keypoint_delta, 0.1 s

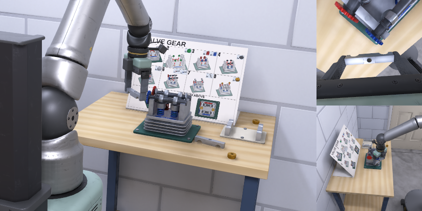R -44 412 1466, 0 100 0, 50 0 -87, 99. Camera 545, 2 29 96, 100 -8 0

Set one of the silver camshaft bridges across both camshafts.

R525459513532500501467499496
